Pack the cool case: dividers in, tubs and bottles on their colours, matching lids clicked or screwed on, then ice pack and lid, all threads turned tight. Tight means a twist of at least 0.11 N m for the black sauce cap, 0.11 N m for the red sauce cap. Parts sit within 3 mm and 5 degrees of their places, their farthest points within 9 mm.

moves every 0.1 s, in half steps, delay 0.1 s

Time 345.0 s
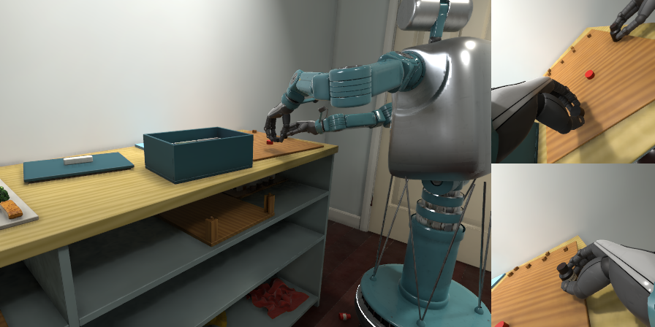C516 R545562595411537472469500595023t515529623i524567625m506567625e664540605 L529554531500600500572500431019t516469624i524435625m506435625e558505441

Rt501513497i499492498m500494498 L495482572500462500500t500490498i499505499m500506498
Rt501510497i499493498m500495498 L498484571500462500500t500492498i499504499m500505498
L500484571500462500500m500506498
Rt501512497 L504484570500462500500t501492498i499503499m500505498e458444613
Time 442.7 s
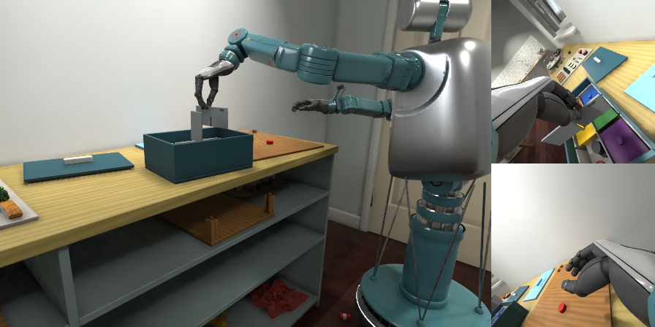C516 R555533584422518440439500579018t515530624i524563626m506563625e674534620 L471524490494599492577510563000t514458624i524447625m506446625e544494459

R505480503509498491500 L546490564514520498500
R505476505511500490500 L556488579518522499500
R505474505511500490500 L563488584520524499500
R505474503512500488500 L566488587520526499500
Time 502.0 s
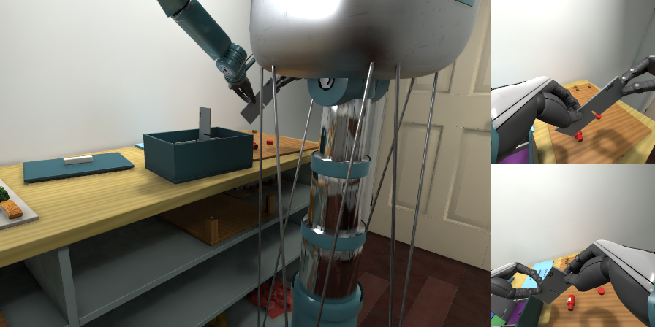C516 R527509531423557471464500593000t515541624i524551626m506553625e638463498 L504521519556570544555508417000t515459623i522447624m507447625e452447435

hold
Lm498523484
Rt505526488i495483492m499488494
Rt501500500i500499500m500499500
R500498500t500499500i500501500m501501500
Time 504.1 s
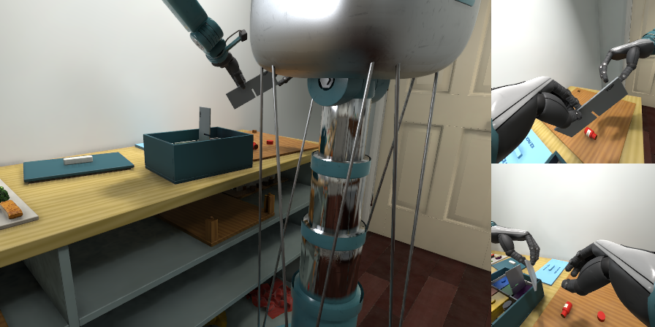C516 R527505531438568460432479570016t515531625i524563626m506562625e632442518 L496509511551582526517521404000t516458623i524447625m506447624e441429432

R482506485522466497500 L463468467503532520500
R480504487522468497500 L460472465503532520500
R478504487522468497500 L456482462503534520500
R478504487522466497500 L453492458503534520500
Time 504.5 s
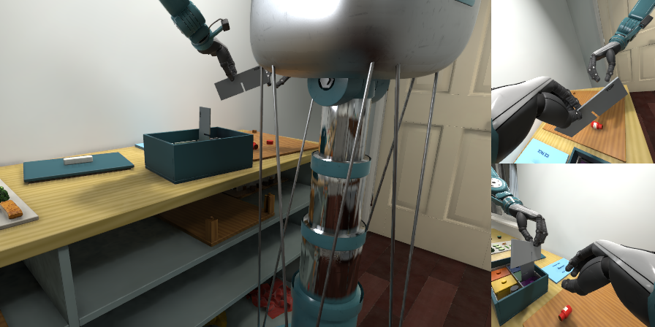C516 R523506528450576458417471548016t515531625i524563626m506562625e624436525 L488502504543588518490525404000t516458623i524447625m506447624e434423424

R480504487522466497500 L451500455503532520500
R477504483522468497500 L449502455503532522500t507456469i494525486
R471506480522468497500 L449502455503532522500
R464510475522468499500 L448506453503532520500e491516455
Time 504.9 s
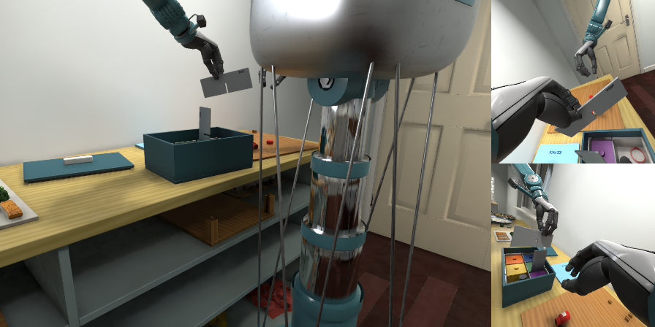C516 R519508525462583460408468521016t515531625i524563626m506562625e614432529 L477502495533594511464524410000t515458623i524447625m506447624e429427411

R455512470522466499500 L446516451503532520500e494514458
R453512469522466497500 L444524450503534520500e495512464
R451512467522468497500 L444528448503534520500
R453512467522468497500 L446540451503530520500
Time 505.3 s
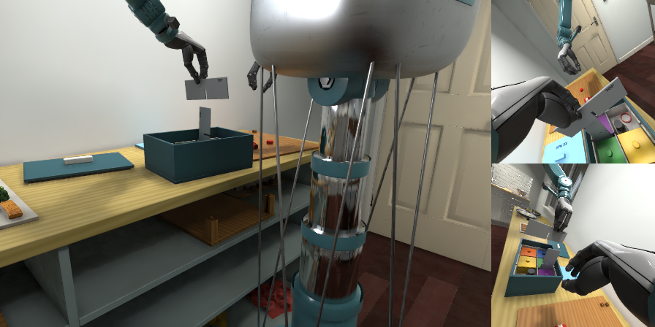C516 R510511519473590467406469490016t515531625i524563626m506562625e601431531 L464506483519598507438518424000t515458623i523447625m506447624e427430402

R453512467522468497500 L453562456503526518500
R453512467522468497500 L467574469502518512500
R453512467522468499500 L483572484501510506500
R455512466520468499500 L495558495e512528514
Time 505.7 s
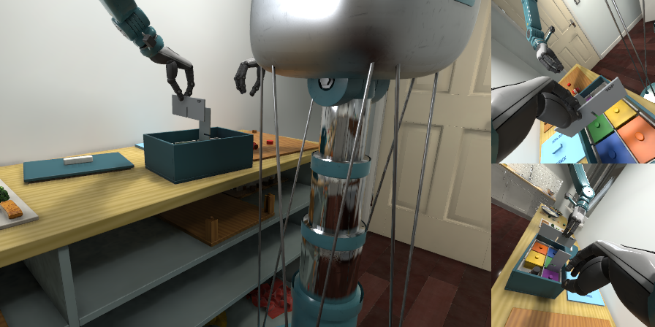C516 R501513513481595475410473467016t515531625i524563626m506562625e585428531 L455517476510599507425512435000t515458623i523447625m506447624e428436398

R457512468520468497500 L500540500
R461510471520472497500 L500522502
R468510474516478498500
R475508481512484500500 L500502500
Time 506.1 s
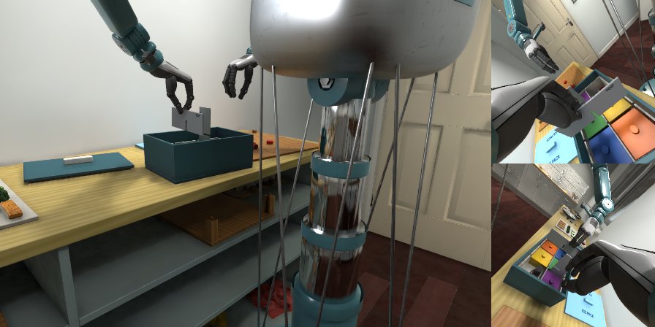C516 R491516506488598487420482442016t515531625i524563626m506562625e570427527 L454526475509599507424512436000t515458623i523447625m506447624e430441400

R484506488508488501500
R491502493504492499500
R495500497
hold
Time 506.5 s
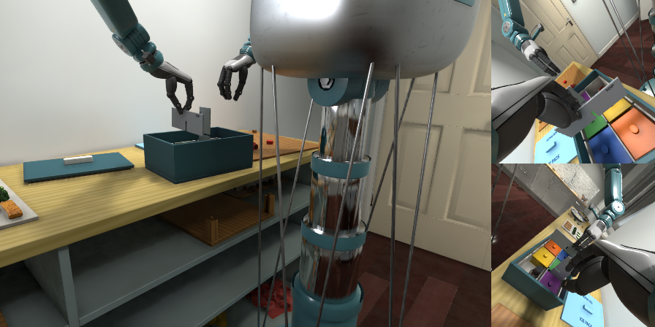C516 R488517504489599491425486435016t515531625i524563626m506562625e563426524 L454526475509599507424512436000t515458623i523447625m506447624e430441400

hold
hold
L500504498504502499500
L499510496506502499500
L499514496
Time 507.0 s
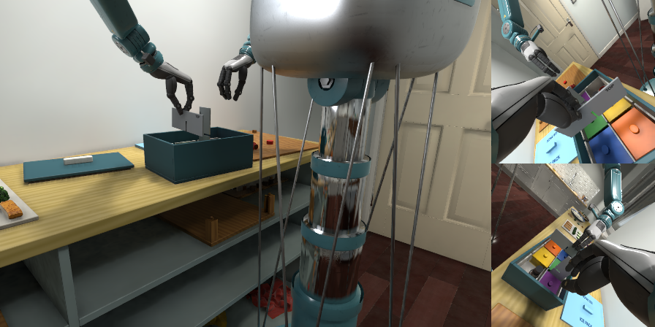C516 R488517504489599491425486435016t515531625i524563626m506562625e563426524 L454526475510599508424512436000t515458623i523447625m506447624e430442400

L500512500502500500500
L502508500
L504508497
L502510498
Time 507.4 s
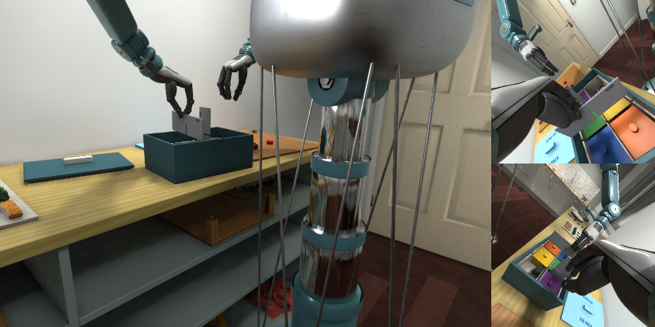C516 R488517504489599491425486435016t515531625i524563626m506562625e563426524 L455529475510599510424514437000t515458623i523447625m506447624e431444399

L500512500497500496500
L498520502495500495500
L497526505495500497500
L498528502496500499500t507456470i494525485m498523485
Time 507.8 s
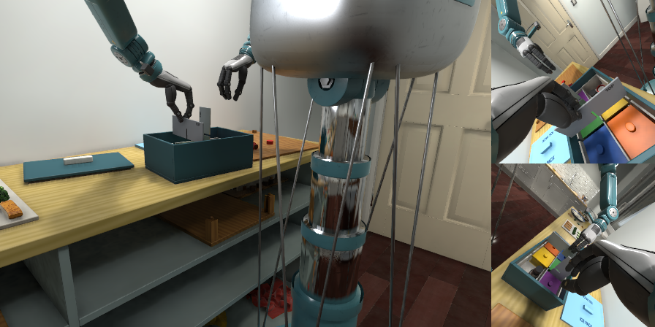C516 R488517504489599491425486435016t515531625i524563626m506562625e563426524 L455532474512599508424514437000t515458623i523447625m506447624e433446400

L498524500
L500518500
L500512500
hold
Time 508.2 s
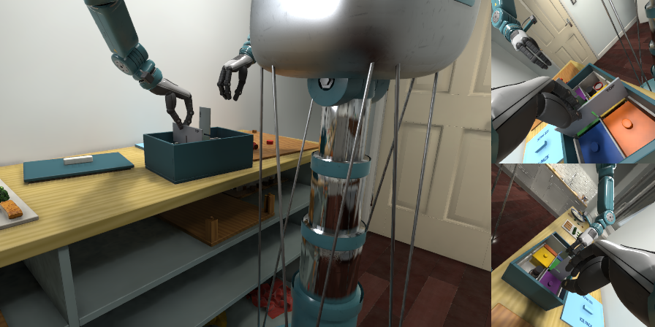C516 R488517504489599491425486435016t515531625i524563626m506562625e563426524 L454537475513599506424514436000t515459623i524447625m506447624e435450403

hold
hold
L498502500502498500500
L498504500502496500500
hold
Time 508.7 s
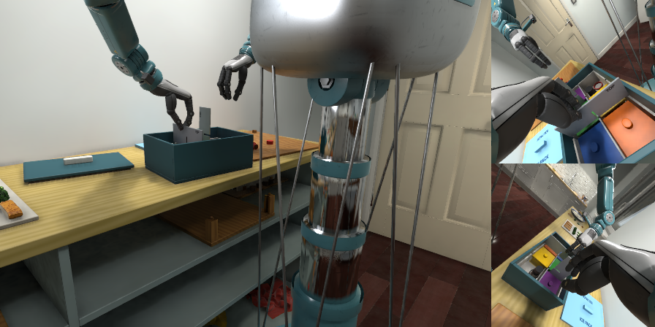C516 R488517504489599491425486435016t515531625i524563626m506562625e563426524 L454537475513599507424514436000t515459623i524447625m506447625e435450403

hold
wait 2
L500502500
hold
L502502500500498500500
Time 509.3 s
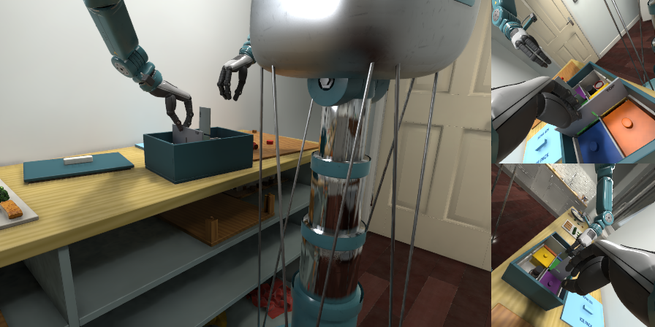C516 R488517504489599491425486435016t515531625i524563626m506562625e563426524 L454538475512599507425514435000t515459623i524447625m506447625e435451403

L502502500
L500504500
L500504500
L500504500
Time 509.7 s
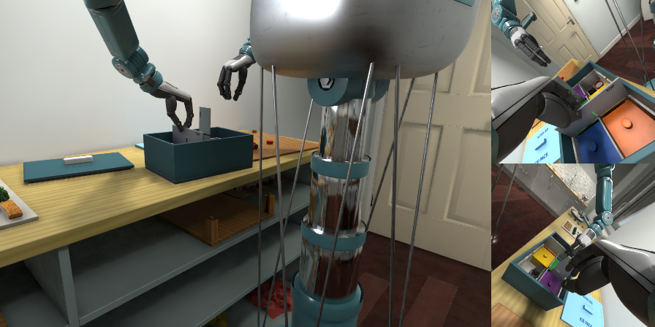C516 R488517504489599491425486435016t515531625i524563626m506562625e563426524 L454539475512599508426514434000t515459623i524447625m506447625e436451402

hold
L500502500
hold
hold
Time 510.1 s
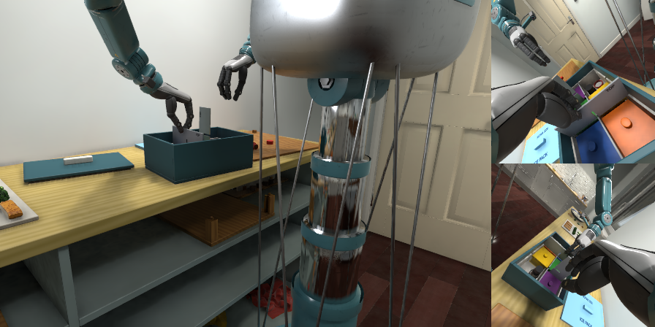C516 R488517504489599491425486435016t515531625i524563626m506562625e563426524 L454539475512599508426514434000t515459623i524447625m506447625e436452403

hold
L500506500
L500510500
L500512500
L498512500
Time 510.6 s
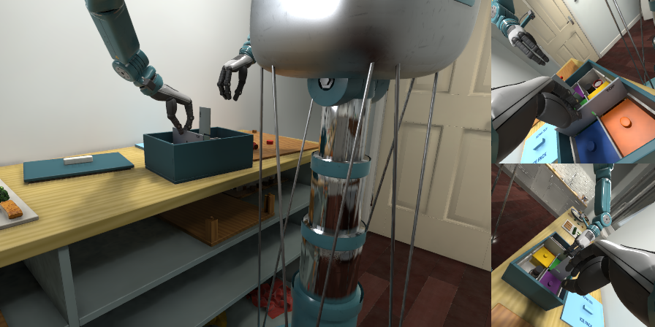C516 R488517504489599491425486435016t515531625i524563626m506562625e563426524 L454541475512599508426514435000t515459623i524447625m506447625e437453403

L500514500
L500516500
L500516500
L500514500
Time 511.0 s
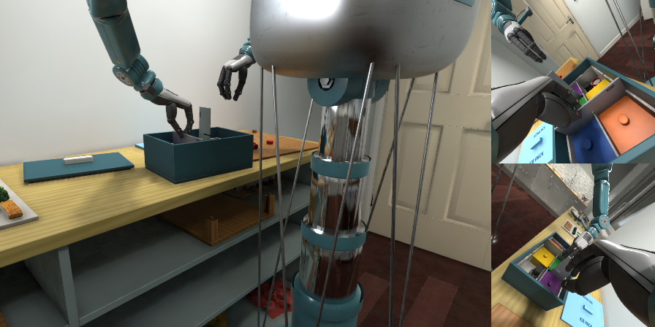C516 R488517504489599491425486435016t515531625i524563626m506562625e563426524 L454543475513599508426514434000t515459623i524447625m506447625e438455404

L500510500
L500508500
L500506500
L500504500
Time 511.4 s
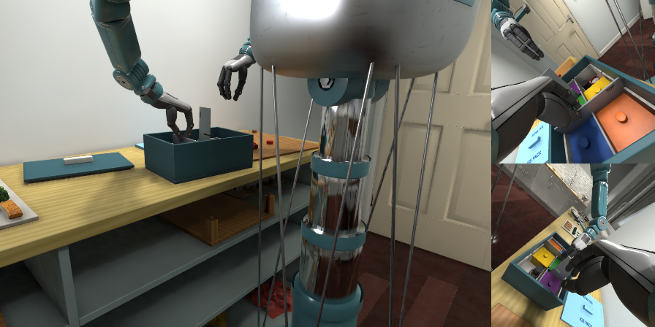C516 R488517504489599491425486435016t515531625i524563626m506562625e563426524 L454546475512599508426514434000t515459623i524447625m506447625e440456405

L500504500
L500506500t506457471i493525485
hold
L500502500
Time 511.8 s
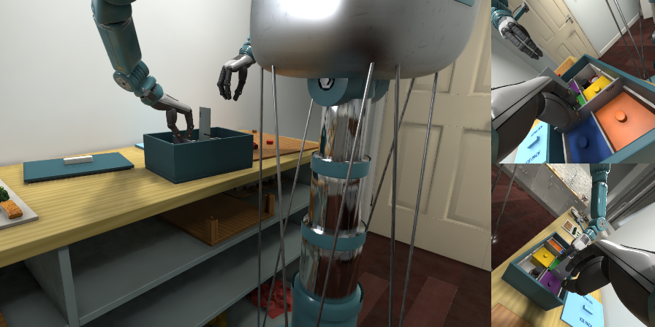C516 R488517504489599491425486435016t515531625i524563626m506562625e563426524 L454547475512599508426514434000t515459623i524447625m506447625e440457405

hold
hold
L500510500
L500520500502500498500
L500524500
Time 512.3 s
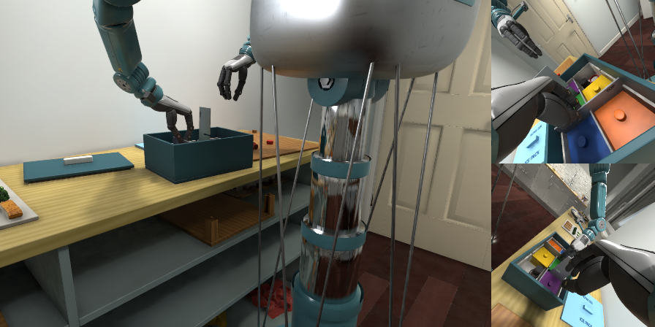C516 R488517504489599491425486435016t515531625i524563626m506562625e563426524 L454548475513599508426514434000t515459623i524447625m506447625e441458406

L500520500
L500514500
L500508500
hold
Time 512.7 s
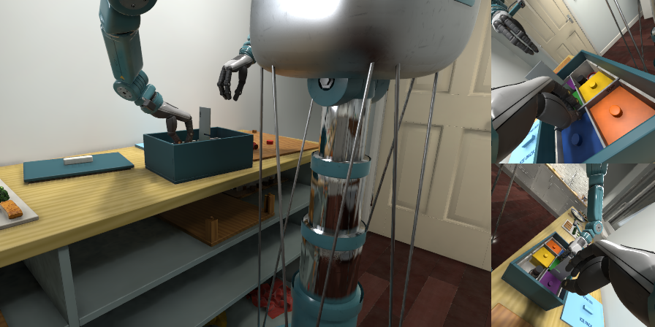C516 R488517504489599491425486435016t515531625i524563626m506562625e563426524 L454552475513599508426516435000t515459623i524447625m506447625e445461408

hold
L500500500
L500498500502500498500t504465480i495520489m499518489
Lt501487495i498507497m500506497
L500498500t500501500i500499500m500499500
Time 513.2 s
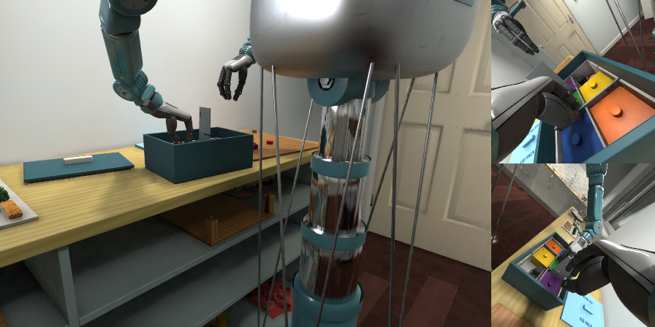C516 R488517504489599491425486435016t515531625i524563626m506562625e563426524 L454552475514599509426517435000t515459623i523447625m506447625e445461408

Lt500501500i501499500
Lt500501500i500499500m500499500
Lt500501500i500498500m500498500
Lt500505500i500495500m500495500
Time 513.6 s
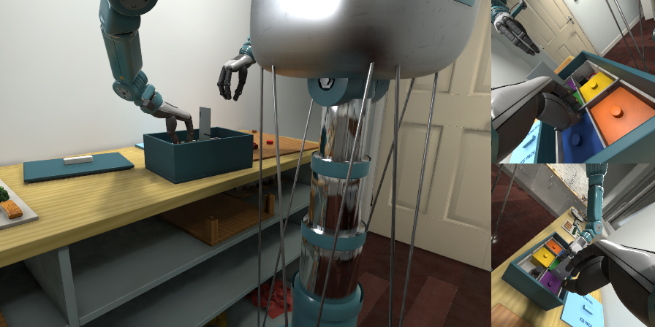C516 R488517504489599491425486435016t515531625i524563626m506562625e563426524 L454552475514599509426517435002t515462624i524445625m506444625e445461408

Lt500506500i500494500m500495500
Lt501507500i500496500
Lt501506501
L500500500
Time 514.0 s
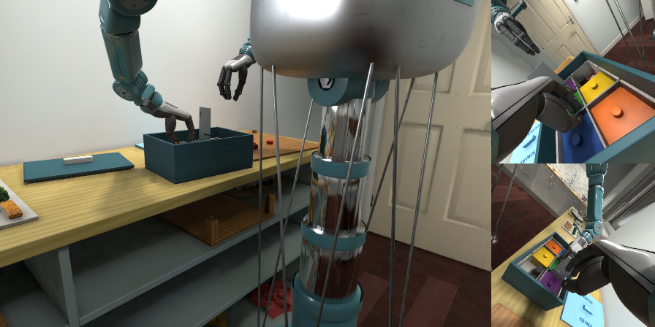C516 R488517504489599491425486435016t515531625i524563626m506562625e563426524 L454552475514599509426517435013t515467623i524439625m506439625e445461408

Le499494506
L500498498t500503501
L500496500
L500494500t500501501
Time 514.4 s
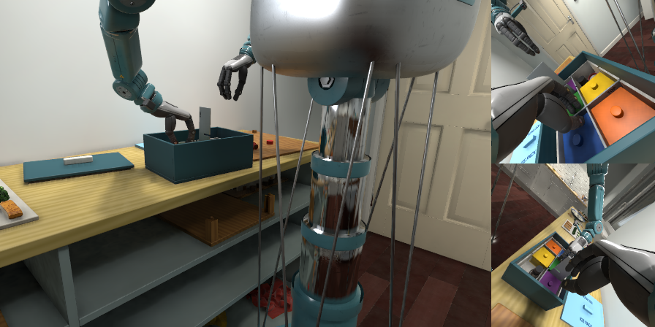C516 R488517504489599491425486435016t515531625i524563626m506562625e563426524 L454551475514599509426517435015t516469624i524439625m506439625e444460408

L500488500t500498500
L500480500
L500468500
L500458500
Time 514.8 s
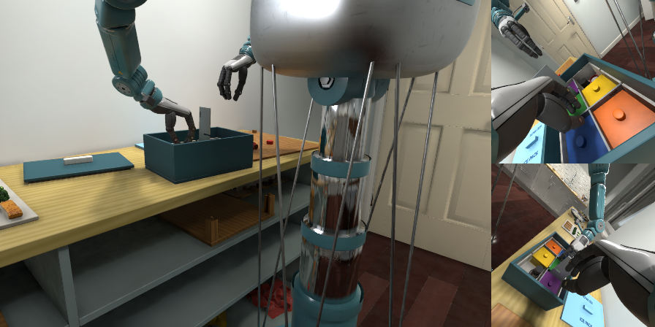C516 R488517504489599491425486435016t515531625i524563626m506562625e563426524 L454549475514599509426517435015t515469625i524439625m506439625e442459407

L496440499500500498500t500499500
R498500498 L492422499497498496500
R484500490e493510495 L473410498490490489500e461440480
R467500481e482516487 L457406496483484484500
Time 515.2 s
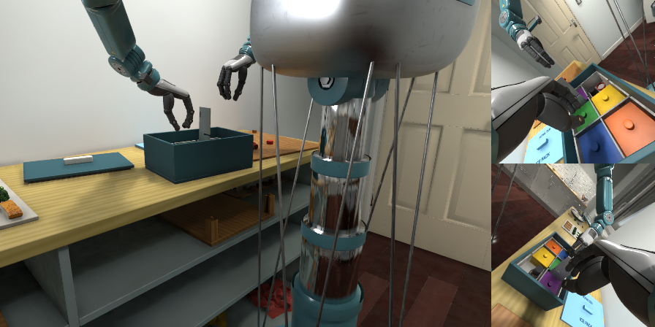C516 R488517504489599491425486435016t515531625i524563626m506562625e563426524 L453534475516598508427517433014t516468625i524439625m506439625e436451401

R447502470e466522475 L449408496481480481500
R434504463e452522463 L451414495483480482500
R436504461e449522459 L457428496485484484500
R444506466 L467442497488488488500
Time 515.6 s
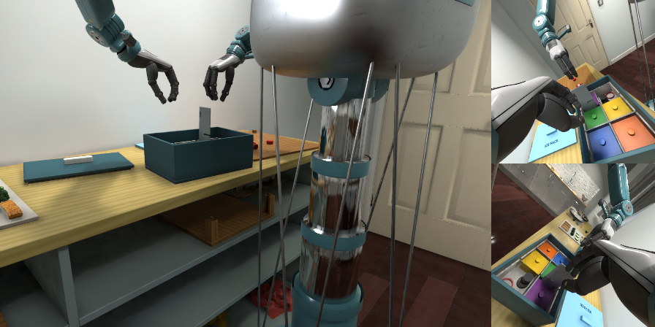C516 R476517498489599490425486435016t515531625i524563626m506562625e556431519 L443516474527596499440516422014t516468625i524439625m506439625e429439398

R460510478 L477460497491492491500
R474512486 L486474498495494495500
R487508494 L492486499497496496500
hold
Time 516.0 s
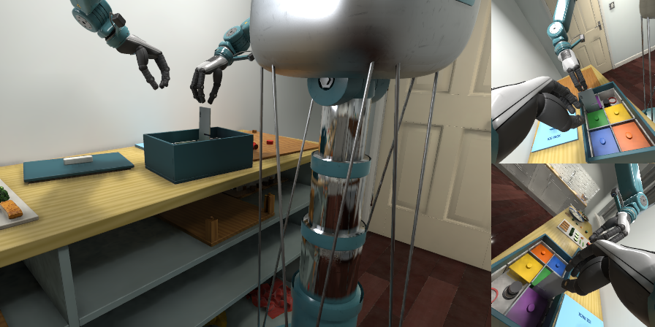C516 R469519493489599490425486435016t515531625i524563626m506562625e549435512 L439508473533594495445515418014t516468625i524439625m506439625e428435398

R500500500
hold
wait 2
R500512500t500501500i500499500
R500524502500502500500e503528491
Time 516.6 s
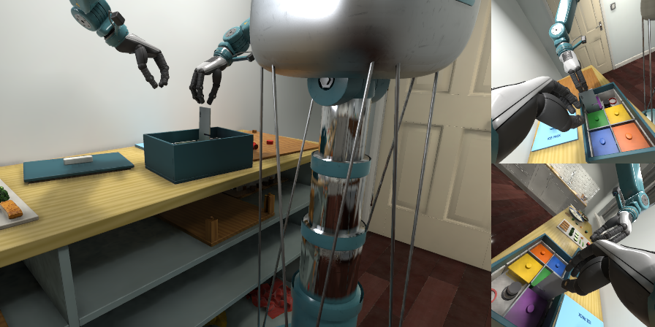C516 R469520493489599491425486435016t515531625i524563626m506562625e548435511 L439507473533594495446515417014t516468625i524439625m506439625e428435397

R500528500i500499500e504534487
R502524500t500503500i500497500m500497500e502528488
R500516498t500506500i500495500m500495500e500518490
R500510500i500494500m500494500e501512496
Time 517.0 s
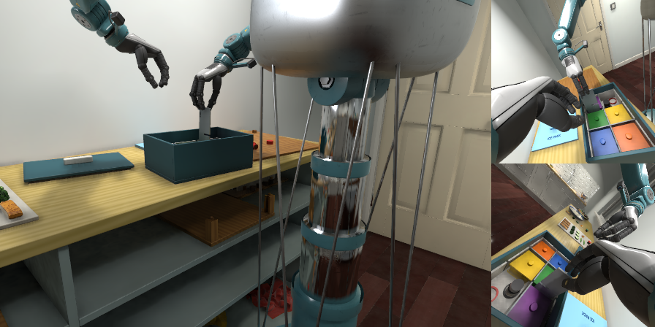C516 R469525493489599491425486436011t515534625i524560626m506560626e549441509 L439507473533594495446515417014t516468625i524439625m506439625e428435397

Rt500506500i500494500m500494500
Rt500505500i500494500m500494500
Ri500495500m500495500
Rt502520491i497490495m499491494
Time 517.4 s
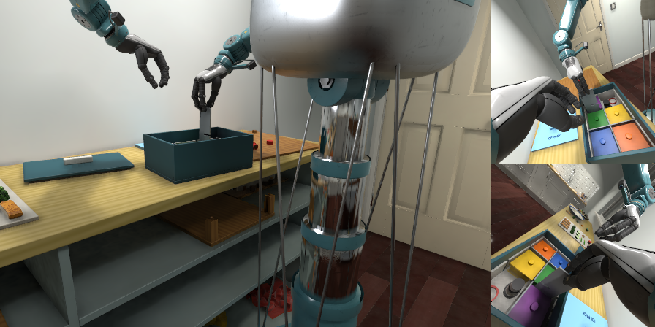C516 R469526493489599491425486436001t515538625i524554626m507554626e549442508 L439507473533594495446515417014t516468625i524439625m506439625e427435397

Rt505539478i495482490m498483488
R500498500t509550463i493475484m497477482
R498484498t509547465m498477484
R498464498t508547466i494473485m497476484
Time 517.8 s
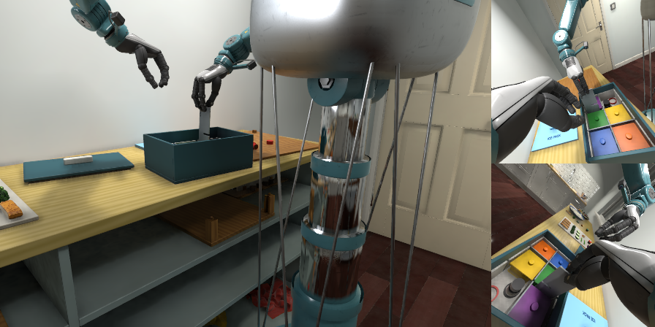C516 R469526493489599491425486436000t515542624i523554625m506553625e549442508 L439507473533594495446515417014t516468625i524439625m506439625e428435397

R498438498
R502420498502500502500
R511408492505496507500
R526408482510494513500
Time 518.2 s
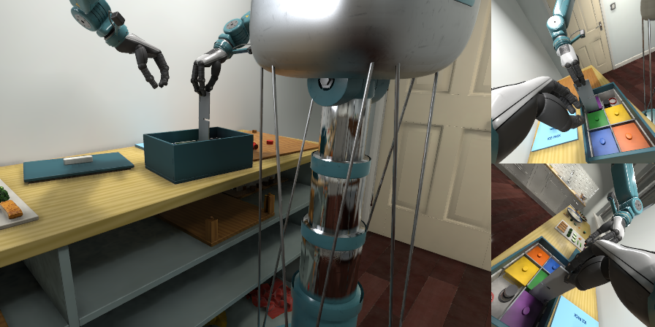C516 R468514493488599492425486436000t516542624i524554625m507553625e550432514 L439507473533594495446515417014t516468625i524439625m506439625e428435397

R537434478515492520500
R541466478520490525500
R539492480522488527500
R536504484522488527500
